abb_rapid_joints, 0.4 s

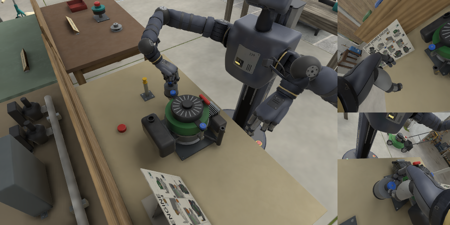R joints 109 51 -104 96 138 -85 -84, 450 -198 942, 0 -1 -100, -57 82 -1, 19, tips 14 29 124, 24 64 126, 6 63 125, -10 40 61, -21 40 56. L joints 110 71 -73 119 86 -93 47, 460 300 1072, 0 0 -100, -100 1 0, 63, tips 15 -8 124, 24 -85 125, 6 -85 125, -10 -40 66, -21 -39 60. Torso joints 569. Base. Camera 932 450 1639, -37 -53 -76, -78 62 -4
T_ROB_R: MoveAbsJ [108.7,51.3,-104.1,95.7,138.1,-85.1,-83.6], vmax, fine, tool0;
T_ROB_R: g_MoveTo 18.8;
T_ROB_R: Set_thumb [13.7,29.5,124.1];
T_ROB_R: Set_index [23.7,63.8,125.7];
T_ROB_R: Set_middle [5.8,62.8,125.0];
T_ROB_R: Set_ring [-9.7,40.2,61.0];
T_ROB_R: Set_little [-21.2,39.6,55.7];
T_ROB_L: MoveAbsJ [110.3,70.6,-73.4,118.8,86.2,-93.2,46.8], vmax, fine, tool0;
T_ROB_L: g_MoveTo 62.6;
T_ROB_L: Set_thumb [14.9,-7.7,124.3];
T_ROB_L: Set_index [24.1,-85.4,125.4];
T_ROB_L: Set_middle [6.3,-85.3,125.5];
T_ROB_L: Set_ring [-9.6,-39.9,65.6];
T_ROB_L: Set_little [-21.5,-39.1,59.6];
Set_torso [569.0];
Set_base [0.0,0.0,0.0];

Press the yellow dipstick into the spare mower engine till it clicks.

T_ROB_R: MoveAbsJ [116.6,64.8,-109.7,113.6,122.5,-58.8,-36.1], vmax, fine, tool0;
T_ROB_R: g_MoveTo 3.8;
T_ROB_R: Set_thumb [17.7,46.3,119.2];
T_ROB_R: Set_index [22.1,54.3,123.2];
T_ROB_R: Set_middle [5.7,55.7,122.6];
T_ROB_R: Set_ring [-9.7,40.7,57.6];
T_ROB_R: Set_little [-21.1,40.8,52.6];
T_ROB_L: MoveAbsJ [110.3,70.6,-73.4,118.9,86.1,-93.2,46.9], vmax, fine, tool0;
T_ROB_L: Set_index [24.0,-85.5,125.4];
T_ROB_L: Set_middle [6.2,-86.0,125.5];
T_ROB_L: Set_ring [-9.6,-40.0,65.5];
T_ROB_L: Set_little [-21.4,-39.0,59.3];
